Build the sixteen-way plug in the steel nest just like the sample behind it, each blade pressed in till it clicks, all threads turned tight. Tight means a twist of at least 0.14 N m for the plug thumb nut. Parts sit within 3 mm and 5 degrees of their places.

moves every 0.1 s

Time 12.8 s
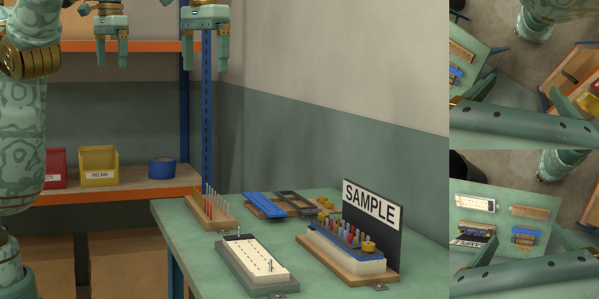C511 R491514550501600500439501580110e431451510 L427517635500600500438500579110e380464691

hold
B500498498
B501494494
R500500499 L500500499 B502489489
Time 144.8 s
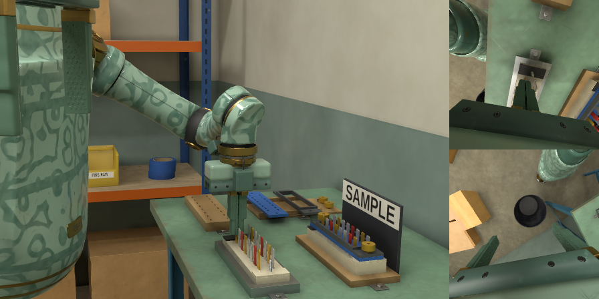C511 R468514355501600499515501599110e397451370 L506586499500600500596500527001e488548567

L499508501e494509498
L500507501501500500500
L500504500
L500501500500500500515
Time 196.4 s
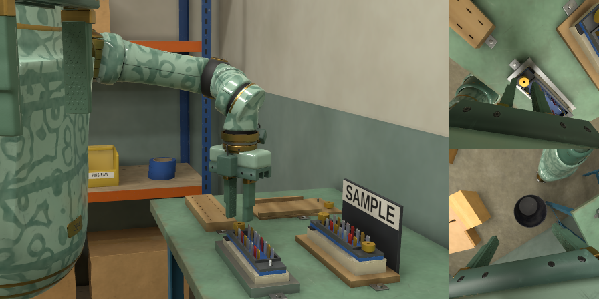C511 R468514355501600499515501599110e397451370 L508581505500600500581500442030e495520577

L500499500500445501500
L500499500501444500500
L499500500501445500500
L499500500500445500500
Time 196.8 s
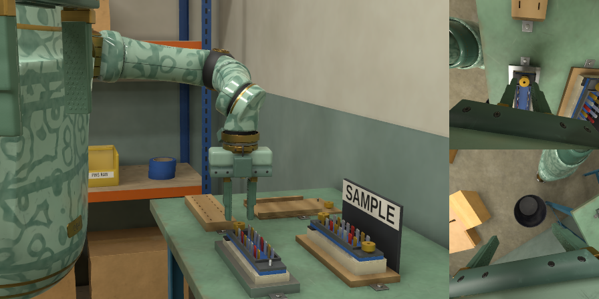C511 R468514354501600499515501599110e397451370 L508581505500600500598500522030e497515576

L500503500500451500500e500498501
L500509501500463500500
L500510501500476500500
L499505500500490500500
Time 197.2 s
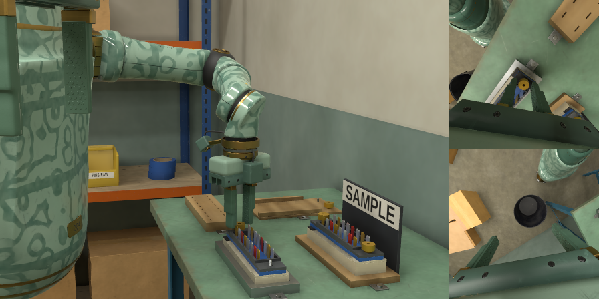C511 R468514355501600499515501599110e397451370 L508584505500600500577500564030e497515576

L499501500500498500500
hold
hold
L500500500500500500470
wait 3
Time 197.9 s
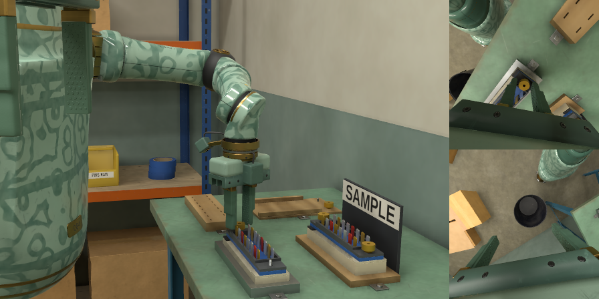C511 R468514355501600499515501599110e397451370 L508584505500600500575500566030e497515576

hold
hold
hold
hold
L500499500500514500500
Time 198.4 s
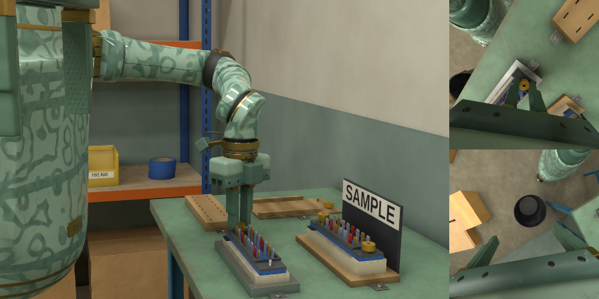C511 R468514355501600499515501599110e397451370 L508584505500600500575500566020e497515576

L500499500500537500500
L500499500499553500500
L500499500499558500500
L500499500500558500500
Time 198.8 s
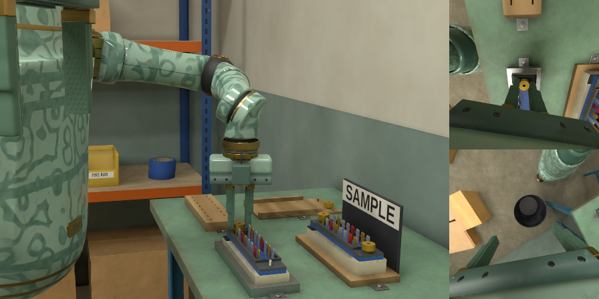C511 R468514355501600499515501599110e397451370 L508584505500600500600500490020e496519577

L500499500500559500500
L500499500500559500500
L500499501499559500500
L499499500499559499500
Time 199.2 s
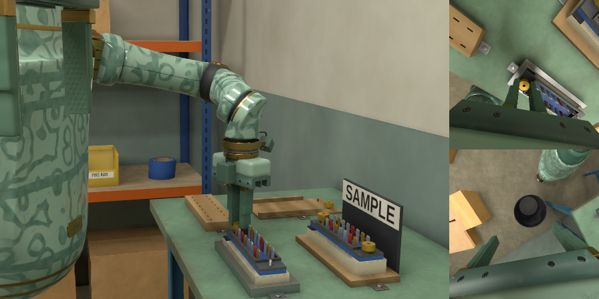C511 R468514354501600499515501599110e397451370 L508584505499600500555500417020e495522577

L499499500499559499500
L500499500500559500500
L500499500500559500500
L500499500500559500500
